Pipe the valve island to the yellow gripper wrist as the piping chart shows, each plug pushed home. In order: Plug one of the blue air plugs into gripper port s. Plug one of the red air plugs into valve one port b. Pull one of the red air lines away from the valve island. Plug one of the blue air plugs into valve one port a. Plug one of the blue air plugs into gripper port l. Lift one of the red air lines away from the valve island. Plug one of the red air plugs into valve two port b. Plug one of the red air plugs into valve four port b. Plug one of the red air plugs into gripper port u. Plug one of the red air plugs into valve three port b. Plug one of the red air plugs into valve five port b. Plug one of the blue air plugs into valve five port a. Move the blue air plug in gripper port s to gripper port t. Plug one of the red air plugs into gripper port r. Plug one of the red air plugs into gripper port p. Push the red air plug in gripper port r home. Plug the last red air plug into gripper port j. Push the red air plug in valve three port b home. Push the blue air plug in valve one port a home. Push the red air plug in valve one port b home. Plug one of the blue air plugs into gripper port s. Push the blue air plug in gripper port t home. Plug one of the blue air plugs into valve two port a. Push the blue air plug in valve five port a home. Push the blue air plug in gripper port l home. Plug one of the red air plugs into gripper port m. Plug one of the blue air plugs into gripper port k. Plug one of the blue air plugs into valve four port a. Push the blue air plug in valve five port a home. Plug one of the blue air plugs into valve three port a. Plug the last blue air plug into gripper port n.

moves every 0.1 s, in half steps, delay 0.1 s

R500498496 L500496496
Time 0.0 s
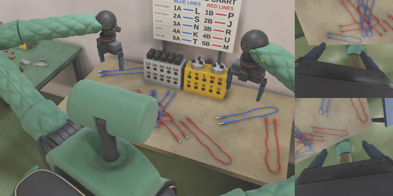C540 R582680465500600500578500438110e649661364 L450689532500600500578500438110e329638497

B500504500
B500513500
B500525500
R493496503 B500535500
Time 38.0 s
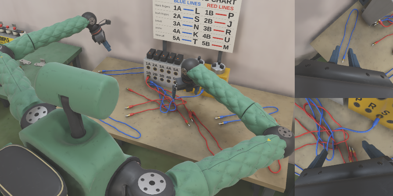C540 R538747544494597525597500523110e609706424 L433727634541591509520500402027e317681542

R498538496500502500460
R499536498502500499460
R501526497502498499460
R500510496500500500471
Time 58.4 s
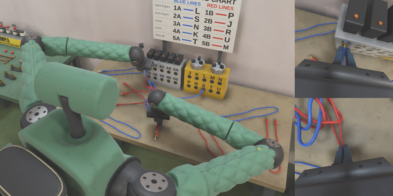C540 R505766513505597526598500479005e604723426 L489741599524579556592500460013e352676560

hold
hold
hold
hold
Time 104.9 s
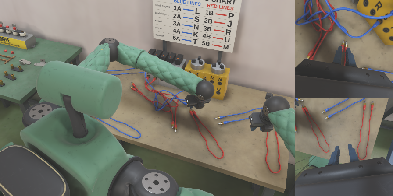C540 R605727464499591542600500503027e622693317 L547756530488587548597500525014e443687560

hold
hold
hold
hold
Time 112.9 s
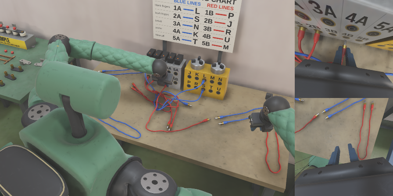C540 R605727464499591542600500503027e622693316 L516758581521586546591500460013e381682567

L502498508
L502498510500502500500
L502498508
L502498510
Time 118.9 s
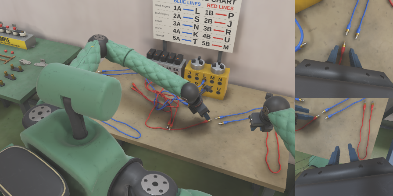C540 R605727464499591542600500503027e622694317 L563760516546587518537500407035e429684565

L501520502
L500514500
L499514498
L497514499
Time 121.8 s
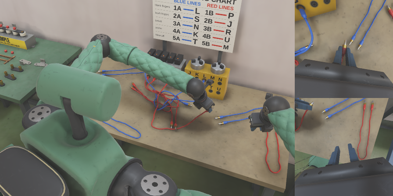C540 R605727464498591542600500503027e622693317 L569753527538587531563500422013e437680562

Re503514507 L537492569502442499500
L537488569502446499500
L531500561502462499500
L524518555502478499500
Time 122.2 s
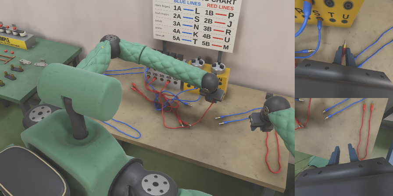C540 R605727464499591542600500503027e622694317 L578752541523587544588500453013e448681559

L519524551
L515522542
L509514524
L502504510
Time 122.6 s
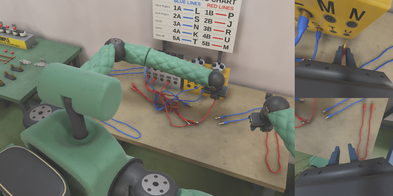C540 R605727464499591542600500503027e622694317 L582757551521586546591500459013e450685558

hold
hold
L497496499
hold
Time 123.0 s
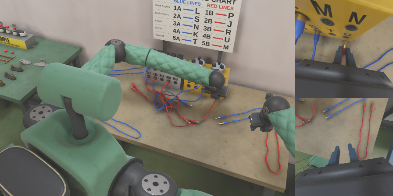C540 R605727464499591542600500503027e622694317 L582757552521586546591500458013e450685558

hold
L497496504498498501500
L499496507496496502500e514504493
L500496509e514504493
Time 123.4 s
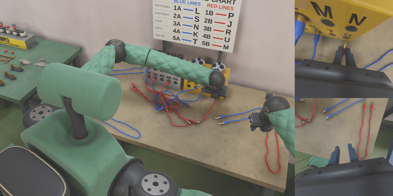C540 R605727464499591542600500503027e622693317 L582757552520587545592500460013e450685558

L502496510e515506495
L502498510e513510494
L502496510
L501496511
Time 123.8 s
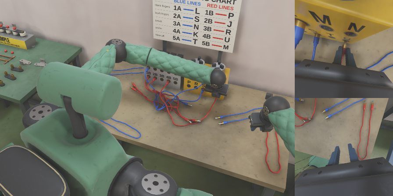C540 R605727464499591542600500503027e622693317 L583757554519587545592500460013e451684557

L502496510
L503496512
L503496512
L503496512
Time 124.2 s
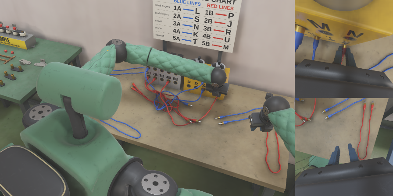C540 R605727464499591542600500503027e622693317 L584757556519588544592500460013e451685557

L505496515
L506498517
L506498517
L504496514
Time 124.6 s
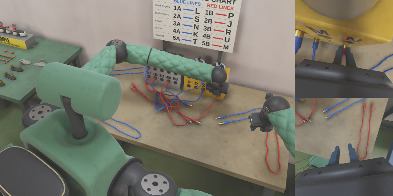C540 R604727464499591542600500503027e622693317 L585757557519588544592501460013e452685557

hold
hold
L500496504
L496496497
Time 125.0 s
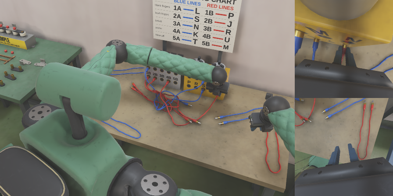C540 R605727464499591542600500503027e622693317 L585757557519588544592501460013e452685557

hold
L496496495
hold
hold
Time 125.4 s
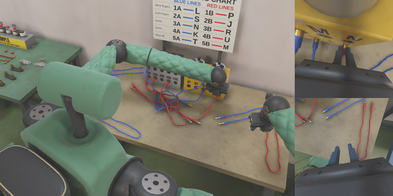C540 R605727464499591542600500503027e622693317 L585757557520587545592500460013e451685557

L496496497
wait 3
L496496497500500500515
hold
hold
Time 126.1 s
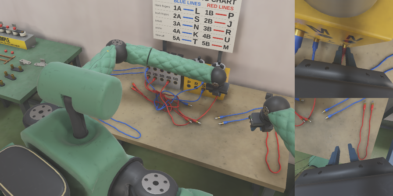C540 R605727464499591542600500503027e622693317 L585757557520587545592500460019e451685557

hold
L497496499
L493478490
L487456477499502498494
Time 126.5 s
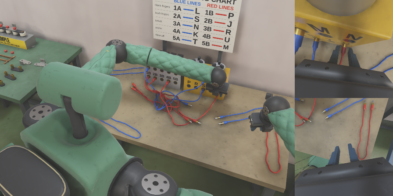C540 R605727464499591542600500503027e622693317 L584757557519587545592500460028e451685557

L479438464499514498500
L470434455498530501500e472472511
L463444453498546501500e457474516
L459458455500558500500e439482520
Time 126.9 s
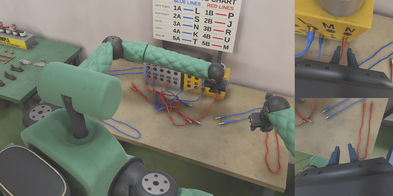C540 R605727464498591542600500503027e622692317 L580745549526587541585500447022e442678561

L457478456500564500500e437500521
Re502506510 L459484455500568500500e440508517
L459488455498566501500e443510516
L455498452498566501500e442516514
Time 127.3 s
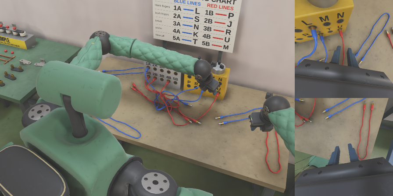C540 R604727464499591542600500503027e622693317 L572740540542587526552500415022e427677565

L456492454500568500500e448512511
L454500453500568500500e453514509
L454500453498568501500
L451506452498566501500
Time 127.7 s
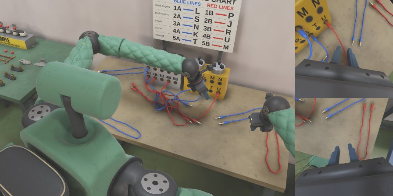C540 R605727464499591542600500503027e622693317 L563740530548587504507500400022e415678567

L452514454498566501500
L450524455498566501500
L453534456499562498500e484538503
L454548460499556498500
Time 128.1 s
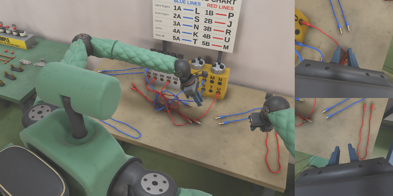C540 R605727464499591542600500503027e622693317 L553744520544588481460500408022e408684568

L469554472500538500500
L485556487498520501500
L494536496
L497516499
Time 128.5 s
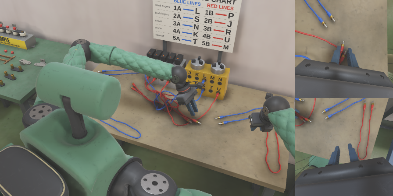C540 R605727464499591542600500503027e622693317 L548755516539587470440499420022e407692568

L497500499
hold
hold
hold
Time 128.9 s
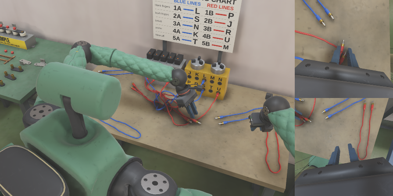C540 R605727464499591542600500503027e622693317 L548757515539587470440499420022e407692568

L503504507502504499513
L510512513502506499500
L511520508
L506524499e521516497
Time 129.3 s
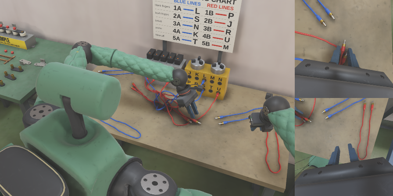C540 R605727464499591542600500503027e622693317 L550759517538587470438500421035e408694568

L503522496e514516498
L501516497e514514498
L497512499e508514498
L497512499e508514498
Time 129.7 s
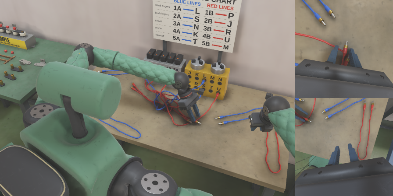C540 R605727464499591542600500503027e622693317 L551764517538587470438500421035e410695567

L497512499e508514498
L499512498e508514498
L499508498e508512498
Le513506499
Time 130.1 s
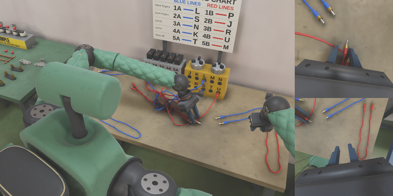C540 R605727464499591542600500503027e622693317 L551766517538587470438500421035e410697567

hold
L497498499
hold
L496498500499500498466
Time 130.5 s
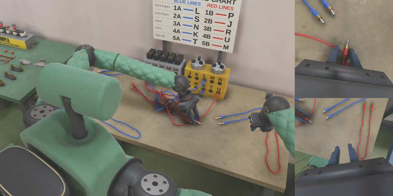C540 R605727464499591542600500503027e622694317 L551767516538587470438500421035e410697567

hold
hold
hold
hold
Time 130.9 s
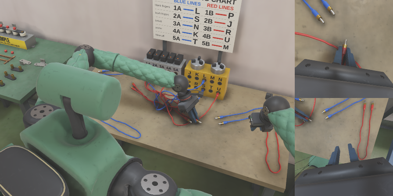C540 R605727464499591542600500503027e622694317 L551767517539587470438500421013e410697567

hold
L496472502
L492446506500498500500
L481428520500488500500e484462503
L471430536500474500500e462460504
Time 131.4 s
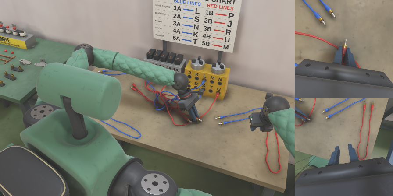C540 R605727464498591542600500503027e622694317 L550760518539587470439500420012e407692568

L461444554501458502500e451468503
L454460570501446502500e439476502
L448472577501438502500e438480500
L448474577500438500500e444480498
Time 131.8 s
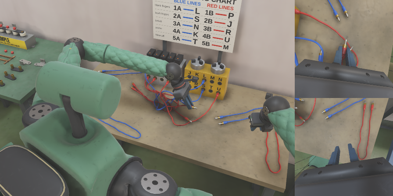C540 R604727464498591542600500503027e622693317 L542750530546587484468500405012e393685568

L449474575501438502500e448482498
L447472576501440502500e456484496
Re502500510 L446474574501440502500e460486495
L444476577501438502500e463488496
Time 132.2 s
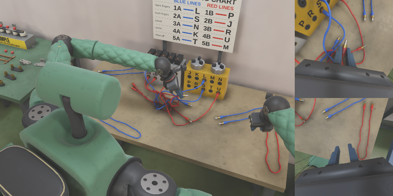C540 R605727464498591542600500503027e622692316 L532745546547588506512500401012e381681567

L443476576501438502500e467494496
L445470575501438502500e476486496
L443474576501438502500
L443474576501438502500
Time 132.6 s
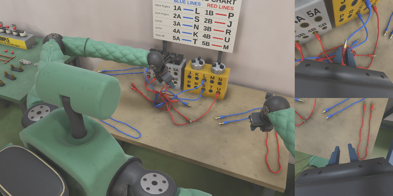C540 R605727464499591542600500503027e622694317 L520740561540588525554500416012e373679566

L442472574501440502500
L442476569501442502500e495490498
L451486561501450502500e496490500
L464502546501464502500
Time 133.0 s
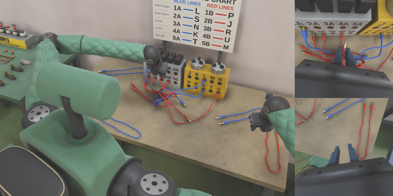C540 R605727464499591542600500503027e622693317 L509735576525588540585500447012e369677565

L477532531501478502500
L488558521500488500500
L496572515500496500500
L501574511e518530505
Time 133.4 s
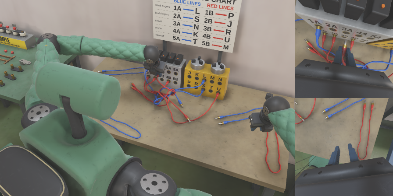C540 R605727464499591542600500503027e622693317 L505744583518589543592500460012e369681565

L502570510e520530506
L502556510e520526504
L501534506e517518503
L499514503e512506503
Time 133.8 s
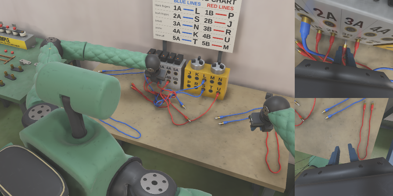C540 R605727464499591542600500503027e622693317 L506757585518589543592501460012e372686566

Le510502502
hold
hold
L497498504
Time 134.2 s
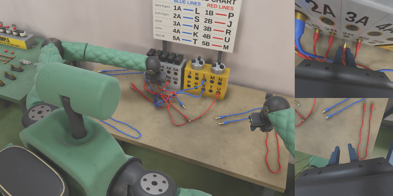C540 R605727464499591542600500503027e622693317 L506758585518589543592500460012e372686566

L499498507498500501500
L500498509496500502500
L502496508
L502496508500502500500
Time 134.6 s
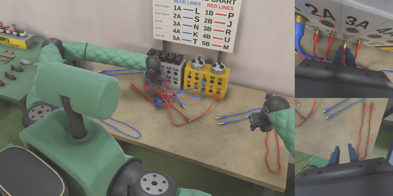C540 R605727464499591542600500503027e622693317 L507758586517590541592500461012e373685566

L502498510
L501498511
L501498511
L502498510
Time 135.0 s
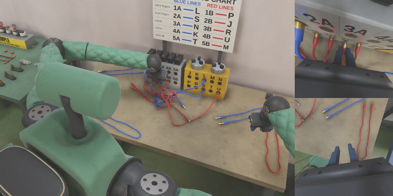C540 R605727464499591542600500503027e622693317 L507758588517590541592500461012e373686566

L503498512
L503498512
L503498512
L504498514
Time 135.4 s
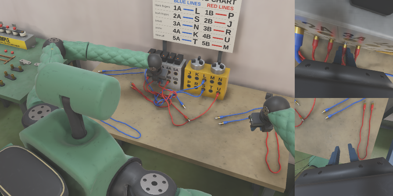C540 R605727464499591542600500503027e622693317 L508758590517590541592500461012e374686566

L505498515
L505498515
hold
hold
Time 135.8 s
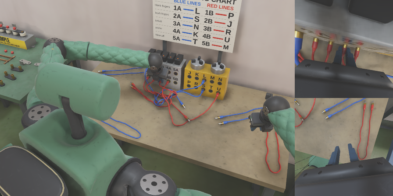C540 R604727464499591542600500503027e622693317 L509758591517590540592500461012e375686566

L499498503
L496496497
hold
hold
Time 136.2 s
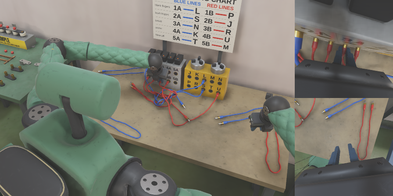C540 R605728464498591542600500503027e622693317 L509758591517589541592500461012e374686566

hold
L496496497499502498515
hold
hold
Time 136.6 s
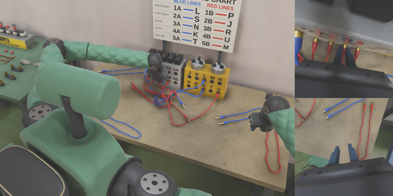C540 R605727464499591542600500503027e622693316 L509758591518590541592499461021e374686566

hold
hold
hold
L497486493
L492464484
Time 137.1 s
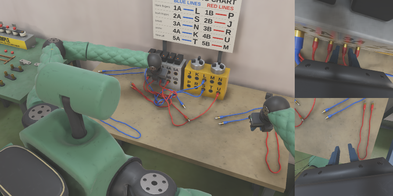C540 R605727464499591542600500503027e622693317 L508758590518590541592500460027e373686566

R505502511502502499507 L486436471e497476499
R518510529502506499500 L479414461e492464497
R539522555502510499500 L472414469500502500500e482468495
R557536584504514500500 L463430487500508500500e467476491
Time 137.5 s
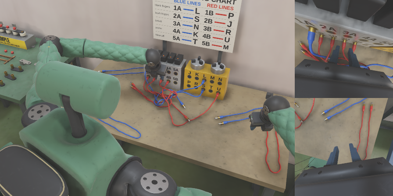C540 R607729468500591542600500500034e623695322 L505744584518589541592499460027e368679565

R571542604506518499500 L445452519500518500500
R573546609506518499500 L423472547498528501500
R578548614505520497500e513534613 L401478571498536501500
R576546610505520497500e509528608 L394482576498540501500
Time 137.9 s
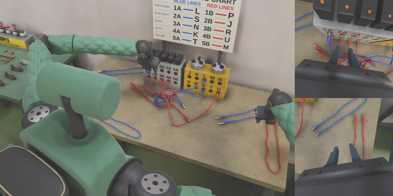C540 R623739489504589545599501489034e626702341 L493735590524590537585500447027e350678560

R574548605507518497500 L390482581500542500500
R568548592507516497500 L393484579500540500500
R551552566505512497500 L394484579500540500500e429506463
R528556536504508498500e495528546 L395480578501542502500
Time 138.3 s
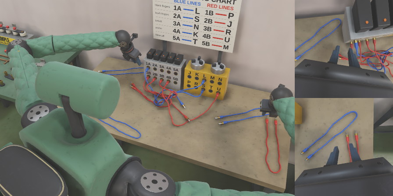C540 R637750510511587547597500477034e626708358 L471732607533590528565499424027e330680550

R511544510 L393480577501542502500
R502518499 L394480574499542503500
R500506496 L396484571499540503500
R501500497 L406482568501536502500
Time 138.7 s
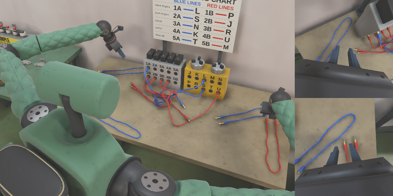C540 R639757513513587548597500474034e626710360 L448729623539590516540499408027e319681543

L424486555500530500500
L447490538500522500500
L468492522501512502500
L487494506
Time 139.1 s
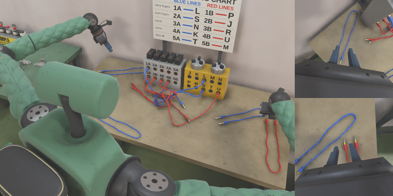C540 R639758513513587548597500474034e626710360 L433727634542590508521499402027e318682542

hold
hold
hold
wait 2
R503498496 L503496496
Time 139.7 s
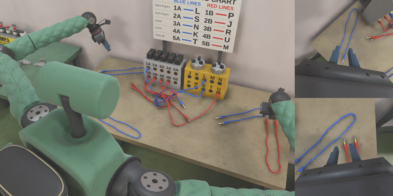C540 R639758513513587548597500474034e626710360 L433727635541591508520500402027e318682542

R505498496
hold
hold
hold
R503514501500502500500
